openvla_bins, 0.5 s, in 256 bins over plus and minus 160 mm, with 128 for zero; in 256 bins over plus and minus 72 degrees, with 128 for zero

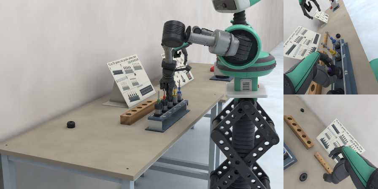R 226 -195 2491, 0 97 23, -99 -2 11, 58, tips 15 10 124, 24 83 125, 6 83 125, -10 40 66, -22 40 59. L 152 10 2198, 0 97 24, 1 24 -97, 34, tips 15 -21 124, 24 -71 125, 5 -71 125, -10 -42 56, -22 -42 51. Base. Camera 1473, 0 -97 -24

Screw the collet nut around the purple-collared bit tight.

128 128 128 128 128 128 155 128 128 128 128 128 128 128 128 128 128 128 128 128 128 128 128 129 127 128 188 143 51 127 131 130 129 127 128 129 127 130 128 128 128 128 128 128 128 128 128
